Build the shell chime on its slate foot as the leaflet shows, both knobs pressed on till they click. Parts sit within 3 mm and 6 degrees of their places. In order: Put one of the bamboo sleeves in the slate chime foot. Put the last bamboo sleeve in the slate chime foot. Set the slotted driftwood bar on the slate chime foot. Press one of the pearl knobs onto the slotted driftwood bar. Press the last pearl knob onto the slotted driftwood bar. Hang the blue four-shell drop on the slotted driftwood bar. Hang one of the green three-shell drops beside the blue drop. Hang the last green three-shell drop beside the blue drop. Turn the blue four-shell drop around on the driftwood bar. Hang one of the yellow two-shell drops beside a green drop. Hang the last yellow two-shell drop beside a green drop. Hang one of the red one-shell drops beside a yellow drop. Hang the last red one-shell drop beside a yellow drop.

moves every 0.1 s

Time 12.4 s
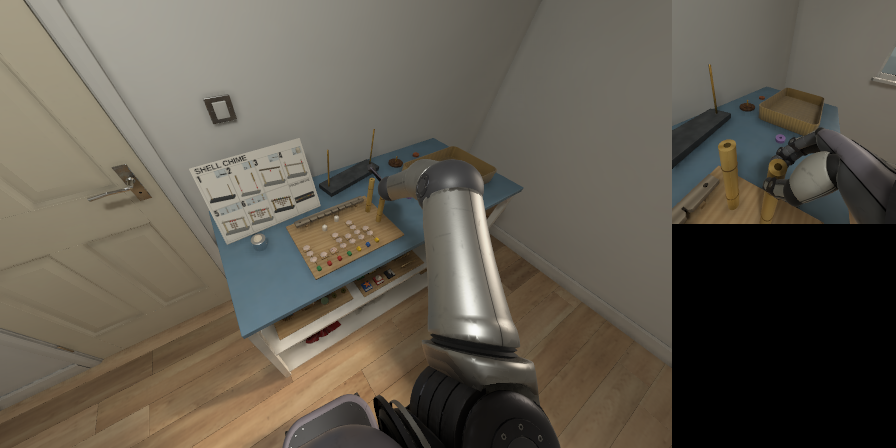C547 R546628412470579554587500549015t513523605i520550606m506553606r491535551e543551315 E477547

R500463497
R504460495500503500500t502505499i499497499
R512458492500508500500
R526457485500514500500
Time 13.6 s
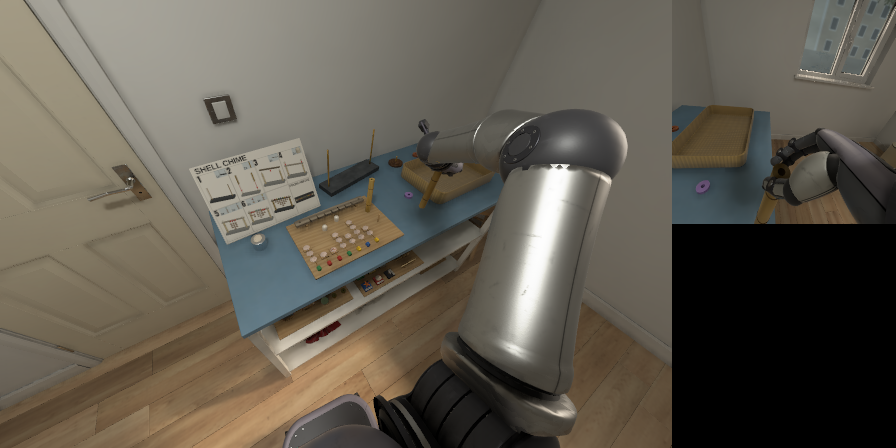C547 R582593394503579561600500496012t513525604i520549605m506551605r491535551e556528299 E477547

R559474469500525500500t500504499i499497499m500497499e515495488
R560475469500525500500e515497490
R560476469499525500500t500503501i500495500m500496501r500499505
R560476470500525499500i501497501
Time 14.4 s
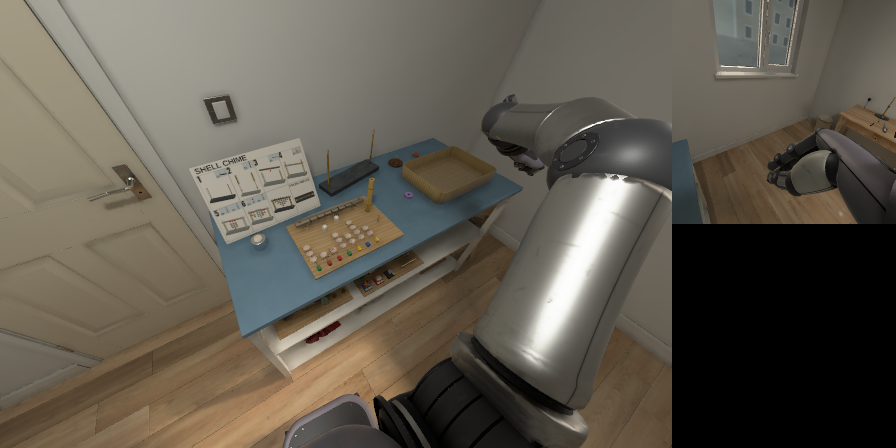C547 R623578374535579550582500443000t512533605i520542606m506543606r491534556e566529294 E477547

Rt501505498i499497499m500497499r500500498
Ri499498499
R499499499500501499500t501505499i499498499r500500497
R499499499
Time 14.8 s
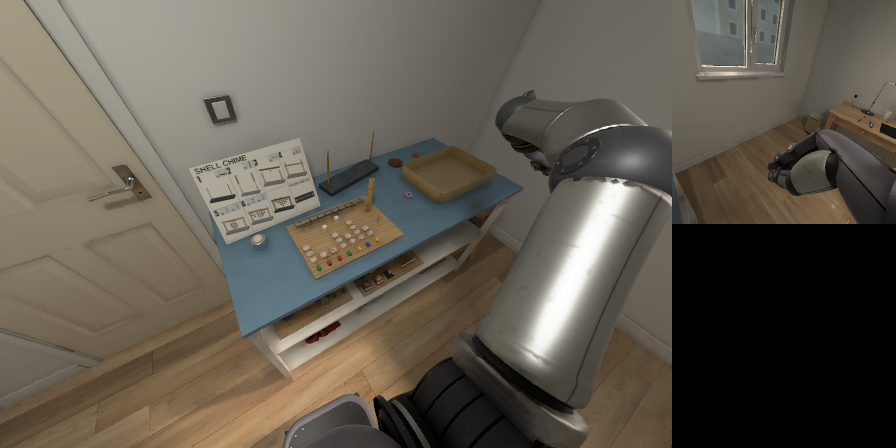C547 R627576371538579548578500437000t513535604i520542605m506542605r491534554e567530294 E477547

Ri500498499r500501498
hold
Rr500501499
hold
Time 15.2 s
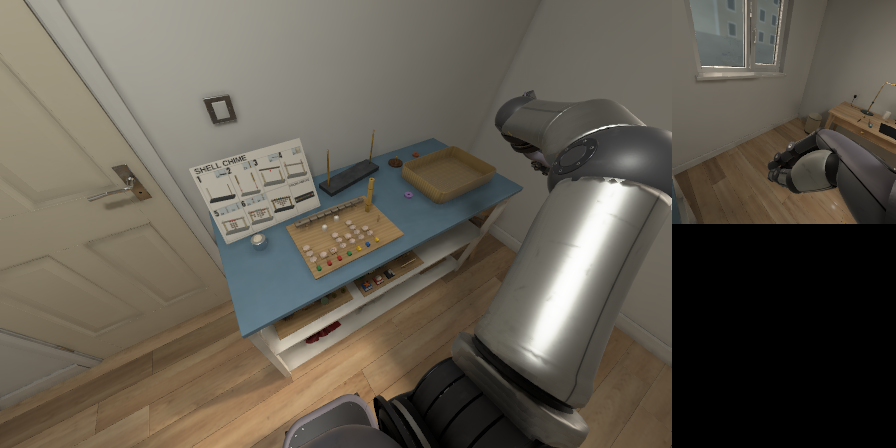C547 R627576371539579548578500437000t513535605i520542605m506542606r491535552e567530294 E477547

hold
hold
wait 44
B500500496
B500500489
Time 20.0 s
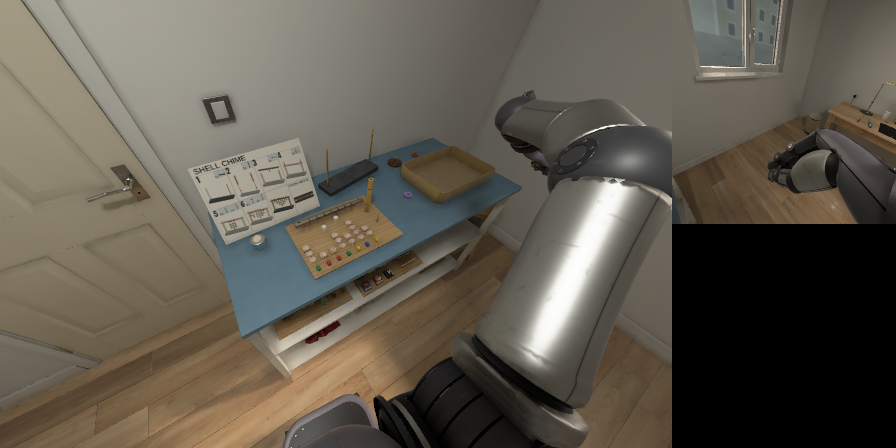C547 R627576371539579548578500437000t513535605i520542605m506542606r491535552e567530294 E477547

B500500480
B500500470
B500500462
B500500454
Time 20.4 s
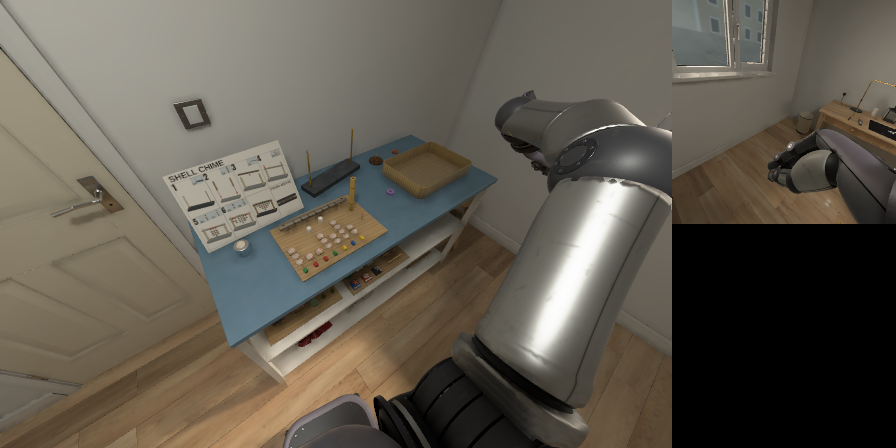C547 R627576371539579548578500437000t513535605i520542605m506542606r491535551e566530295 E477547

B500500447
B500500440
B500500434
B500500429
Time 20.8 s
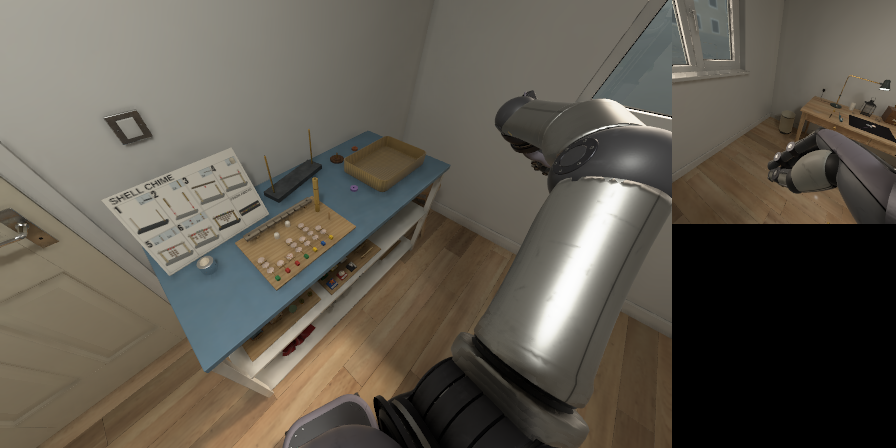C547 R627576371539579548578500437000t513535605i520542605m506542606r491535551e565530296 E477547

B500500424
B500500421
B500500419
B500500417
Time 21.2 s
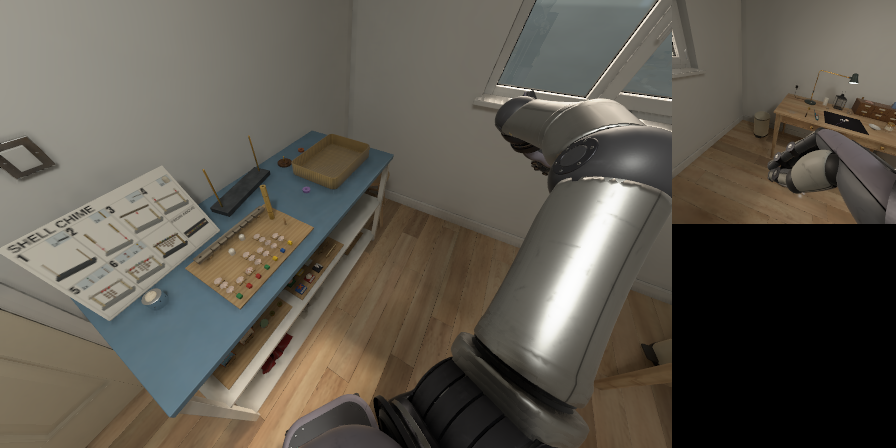C547 R627576371539579548578500437000t513535605i520542605m506542606r491535551e564530296 E477547

B500500416
B500500417
B500500419
B500500422
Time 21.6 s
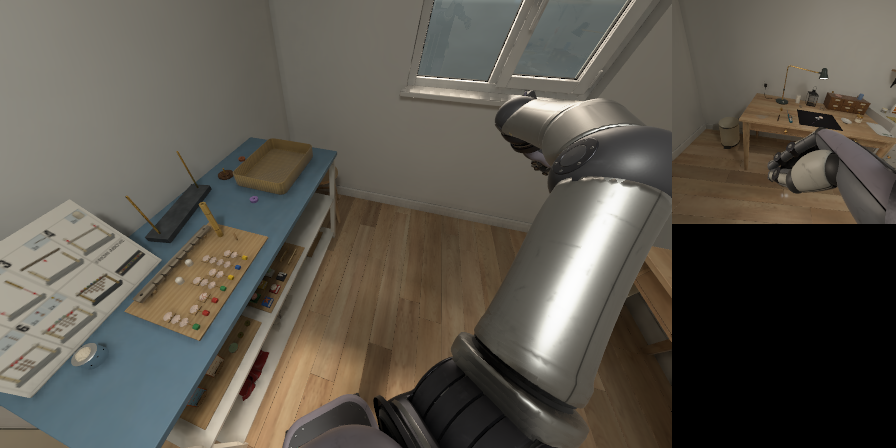C547 R627576371539579548578500437000t513535605i520542605m506542606r491535552e565530296 E477547

B500500425
B500500429
B500500435
B500500441
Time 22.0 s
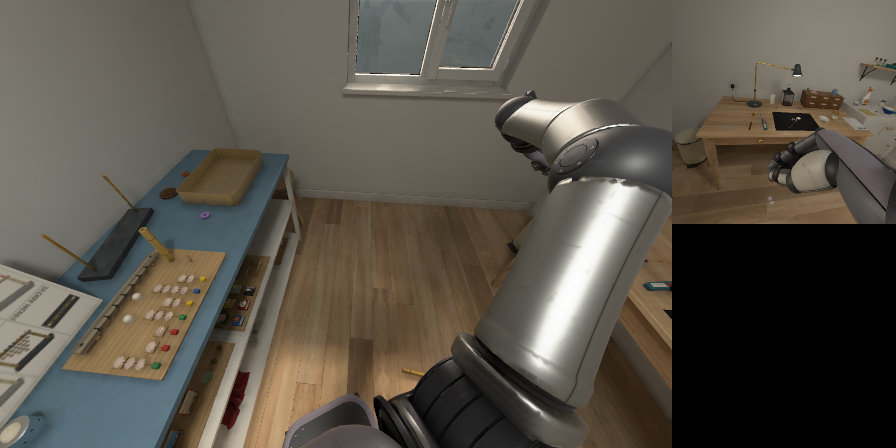C547 R627576371539579548578500437000t513535605i520542605m506542606r491535551e565530296 E477547

B500500448
B500500455
B500500463
B500500472
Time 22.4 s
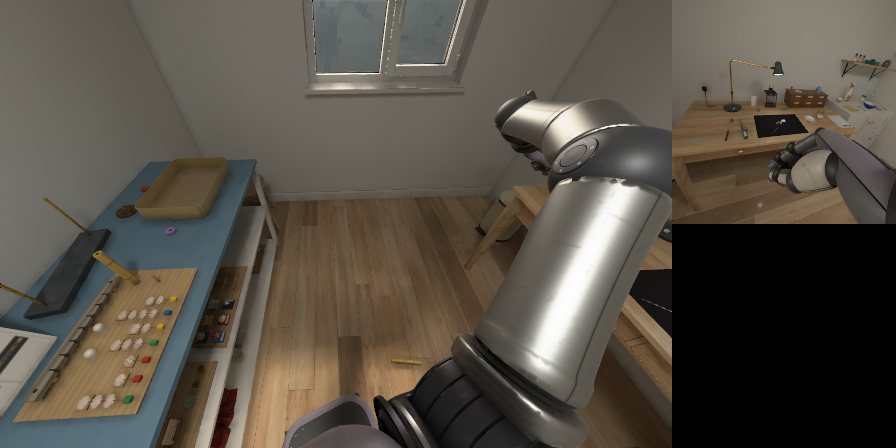C547 R627576371539579548578500437000t513535605i520542605m506542606r491535551e566530295 E477547

B500500481
B500500490
hold
hold
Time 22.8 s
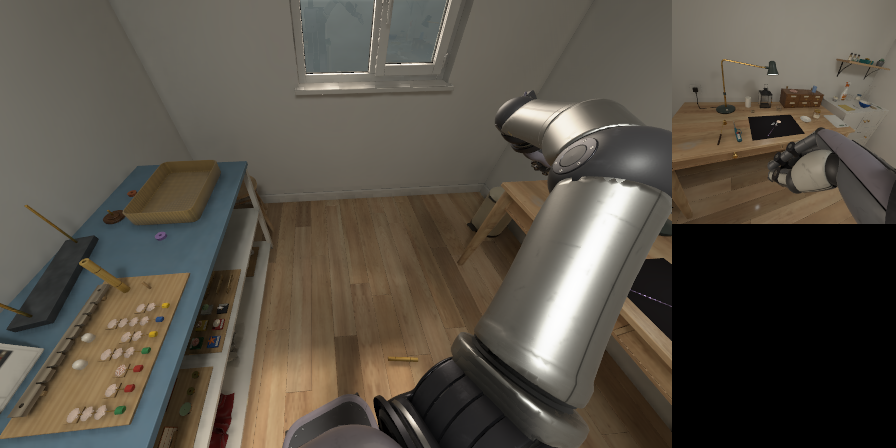C547 R627576371539579548578500437000t513535605i520542605m506542606r491535551e567530294 E477547

hold
hold
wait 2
E490503
E464512
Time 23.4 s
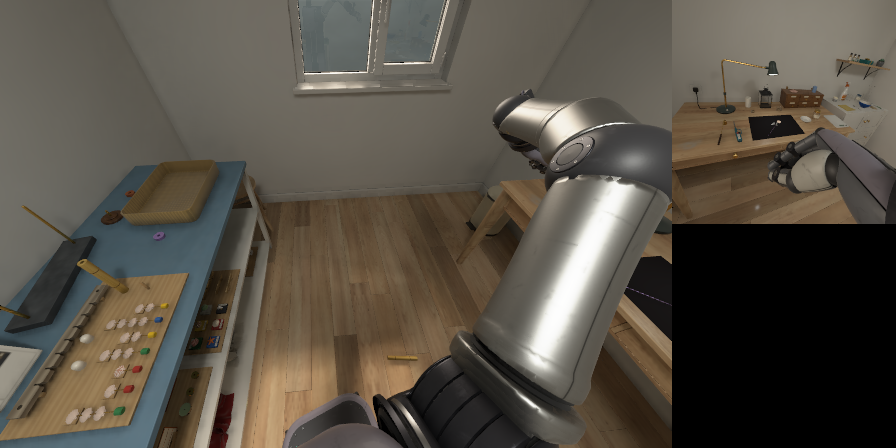C548 R625576374538579549579500439000t513535605i520542605m506542606r491535551e566530296 E476548

E432523
E405532
E396535
E409531
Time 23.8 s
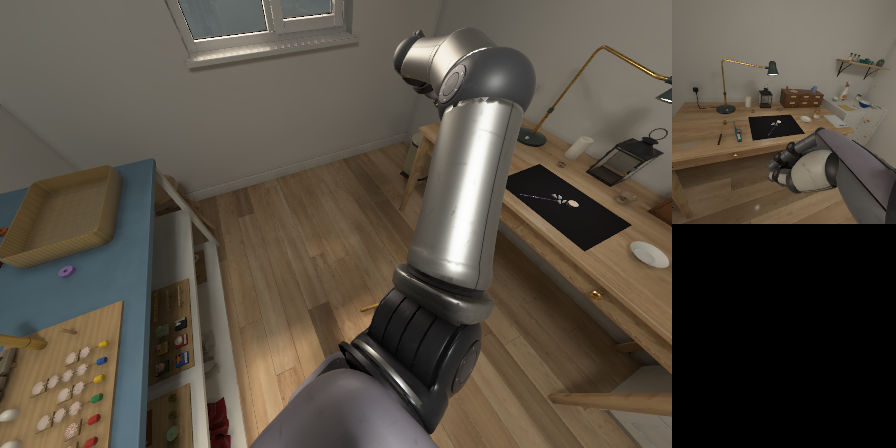C555 R562574412517579559596500472000t513535605i520542605m506542606r491535551e537528317 E454555

E439520
hold
hold
hold
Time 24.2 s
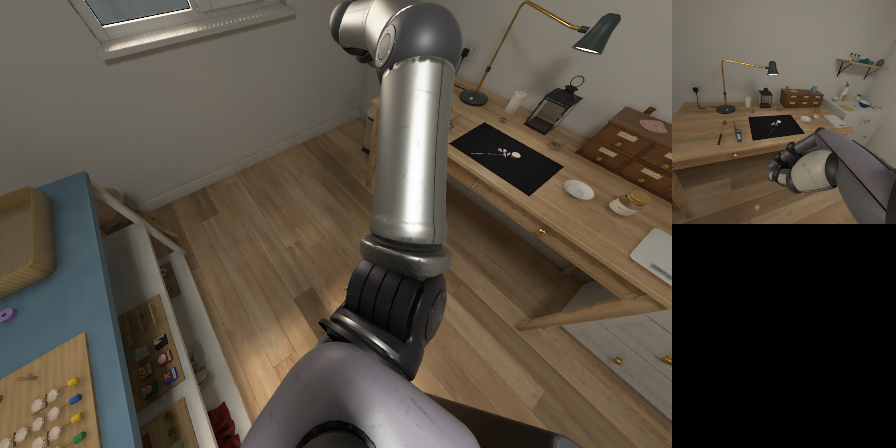C558 R534573420508579561599500488000t513535605i520542605m506542606r491535551e523527323 E445558

hold
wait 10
R500502499
R500505499e500507501
R500510499e500512501
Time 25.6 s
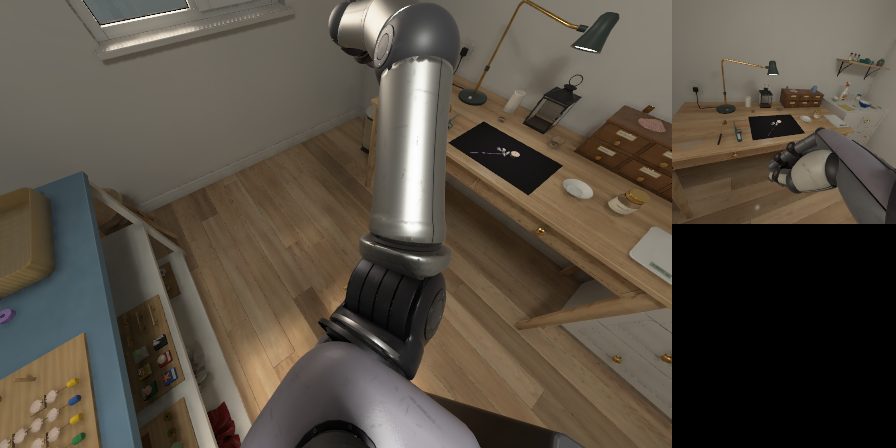C558 R534573420508579561599500488000t513535605i520542605m506542606r491535551e523526323 E445558

R499514499e500517500
R499517498e500520500
R499521498e500524500
R500525498e500527500
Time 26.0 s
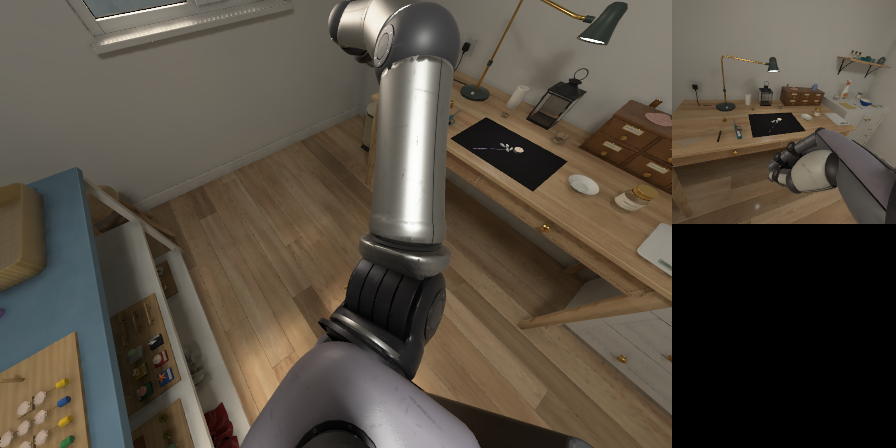C558 R533573420508579561599500488000t513535605i520542605m506542606r491535551e523526323 E445558

R500529499e500529501
R500533499e500530502
R500532499e501530502
R500530499e501529501
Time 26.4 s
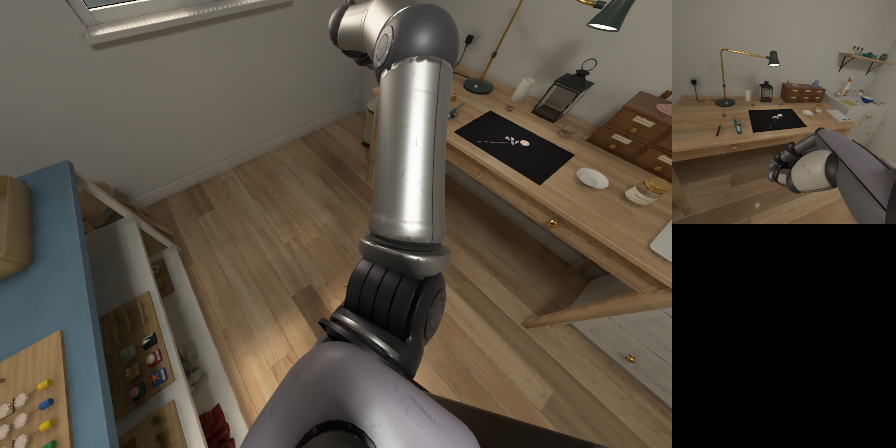C558 R534575420508579561599500488000t513535605i520542605m506542606r491535551e523526323 E445558

R499526499e500528501
R499524498e500527500
R499525498e500528500
R500527499e500529500
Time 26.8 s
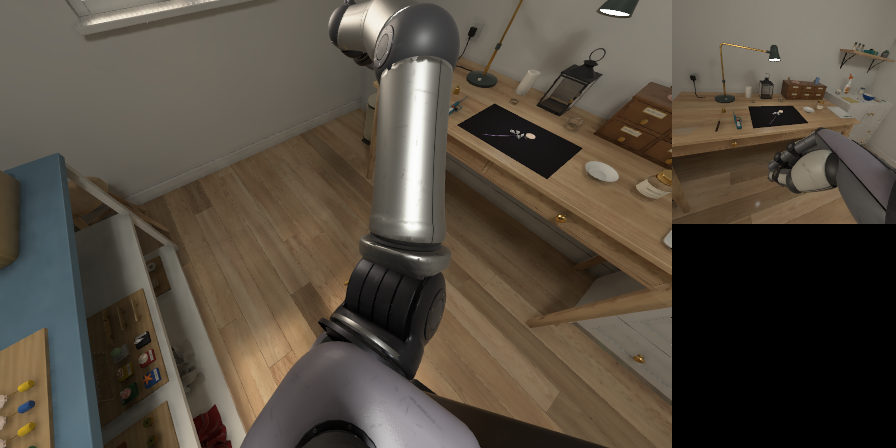C558 R533574420508579561599500488000t513535605i520542605m506542606r491535551e523526323 E445558

R500527499e500529501
R500527499e500529501
R500528499e501529501
R500527499e501528501
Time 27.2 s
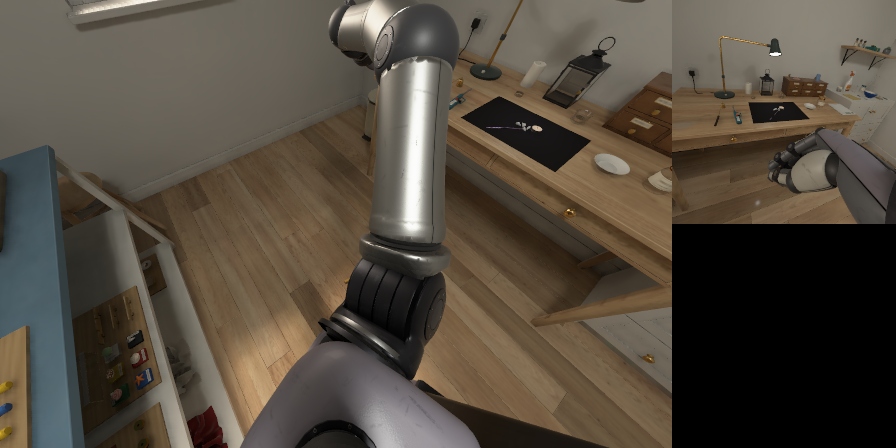C558 R534575420508579561599500488000t513535605i520542605m506542606r491535551e523526323 E445558

R500524499e500527500
R499525499e500527500
R499525498e500527500
R499525499e500528500
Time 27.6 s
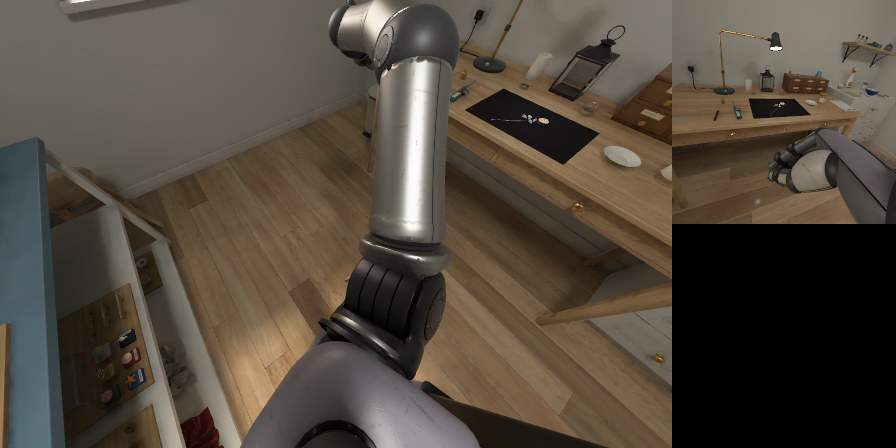C558 R533575420508579561599500488000t513535605i520542605m506542606r491535551e523526323 E445558

R500527499e500528501
R500526499e500528501
R500526499e500528500
R500527499e500528500
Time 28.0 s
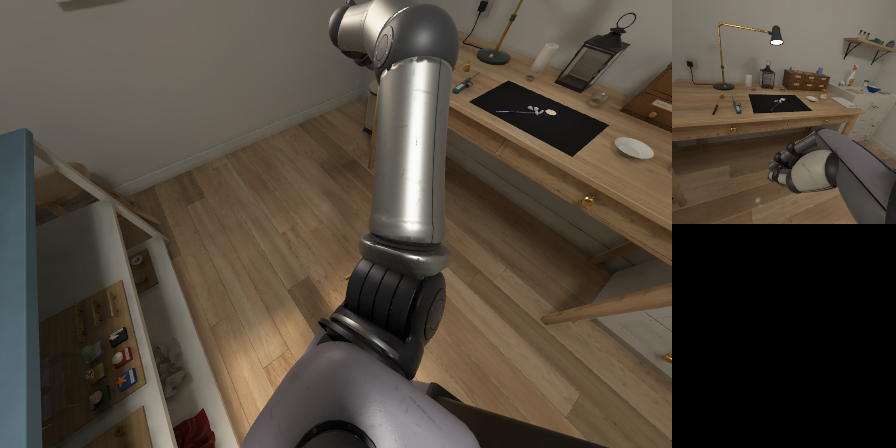C558 R533575420508579561599500488000t513535605i520542605m506542606r491535551e523526323 E445558

R500526499e500528500
R500526499e501528500
R500526499e501528501
R500526499e501527500
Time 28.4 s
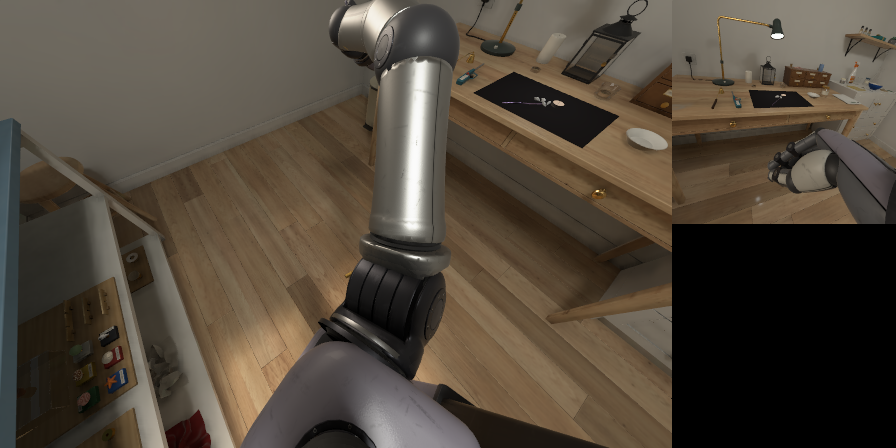C558 R534575420508579561599500488000t513535605i520542605m506542606r491535551e523526323 E445558

R499525499e500527500
R499525499e500527500
R499524499e500527500
R500525499e500527500
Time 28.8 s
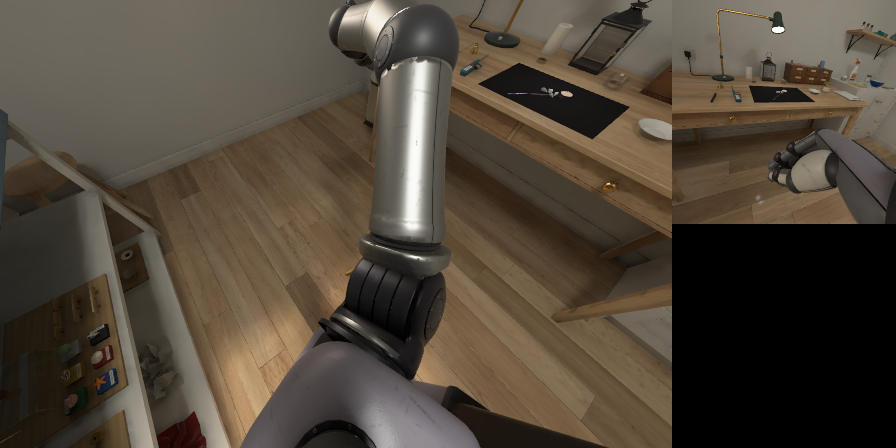C558 R533575420508579561599500488000t513535605i520542605m506542606r491535551e523526323 E445558

R500525499e500527500
R500525499e500527500
R500525499e500527500
R500526499e500527500
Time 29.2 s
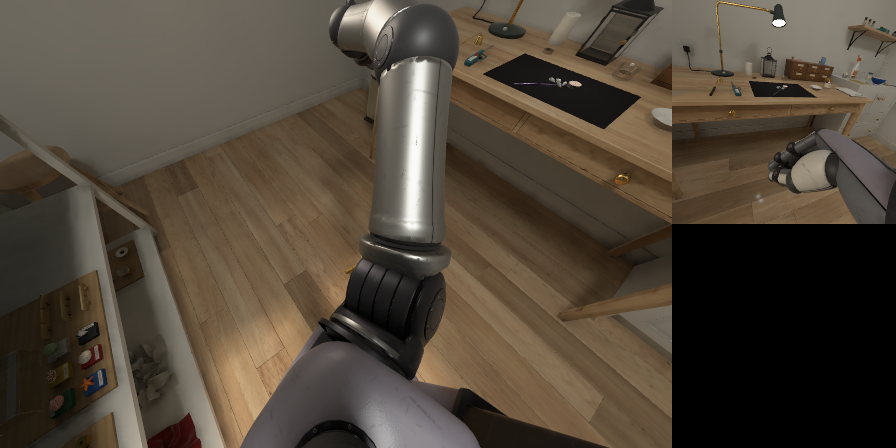C558 R534574420508579561599500488000t513535605i520542605m506542606r491535551e523526323 E445558

R500525499e500527500
R500526499e501527500
R500525499e501527500
R499526499e501527500
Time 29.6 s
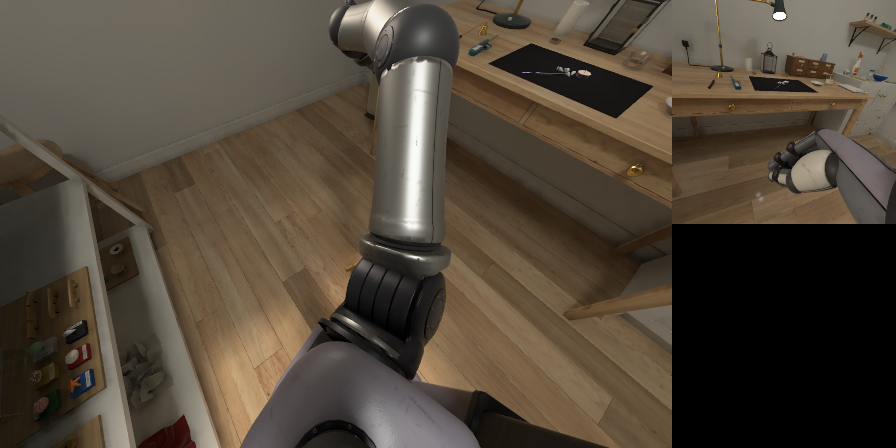C558 R534575420508579561599500488000t513535605i520542605m506542606r491535551e523526323 E445558

R499525499e500527500
R499522499e500527500
R500519499e500526499
R500514499e500521499
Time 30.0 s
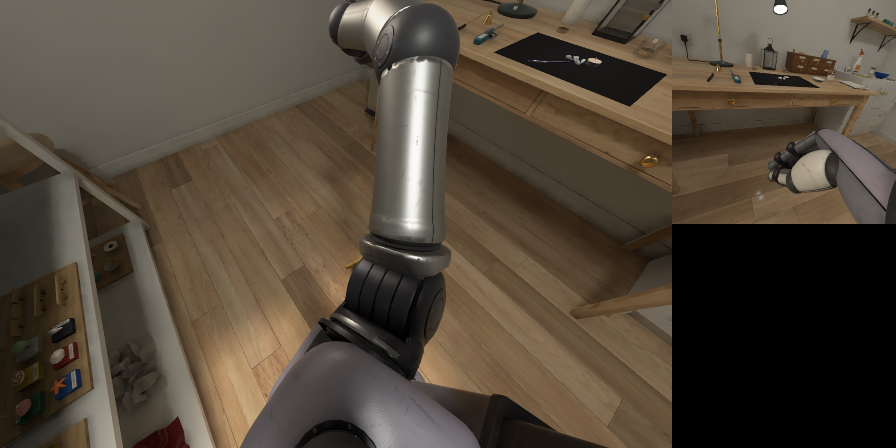C558 R533573420508579561599500488000t513535605i520542605m506542606r491535551e523526323 E445558

R500510499e500515500
R500506499
hold
hold
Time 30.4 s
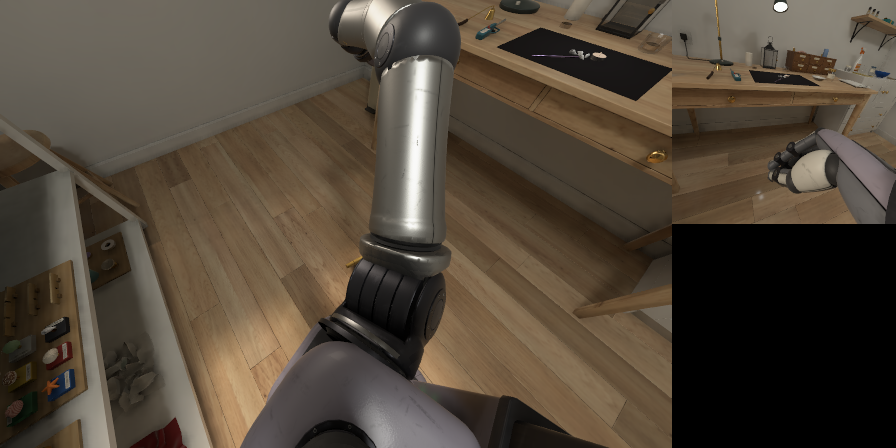C558 R534573420508579561599500488000t513535605i520542605m506542606r491535551e523527323 E445558

hold
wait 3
R500501499
R500506499e500508500
R500513499e500515500
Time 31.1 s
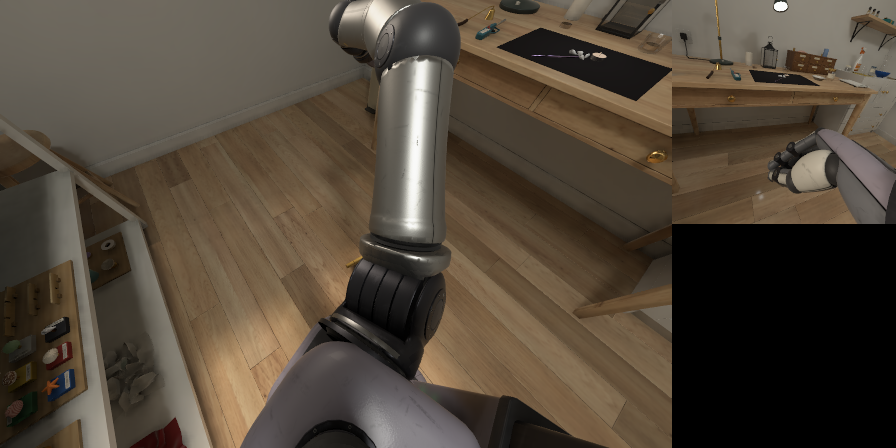C558 R534573420508579561599500488000t513535605i520542605m506542606r491535551e523527323 E445558

R499520499e500523500
R499526499e500527501
R499532499e500529501
R500532499e500529501
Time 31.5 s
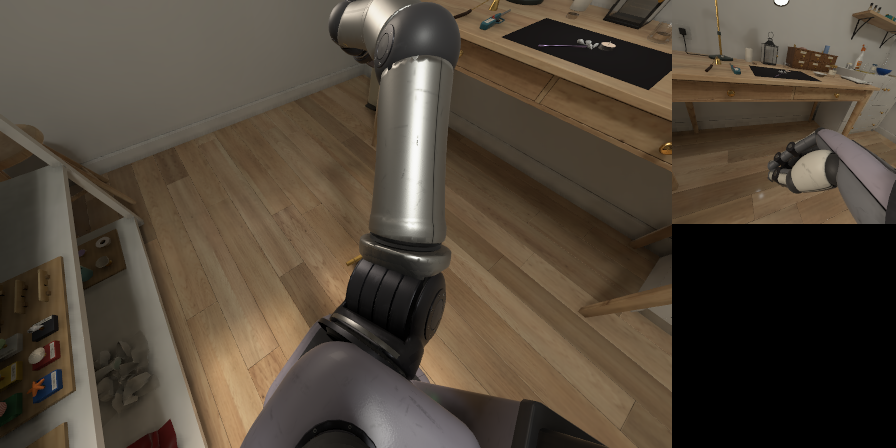C558 R533573420508579561599500488000t513535605i520542605m506542606r491535551e523527323 E445558

R500531500e500529501
R500527499e500528501
R500526499e500528501
R500525499e501528500
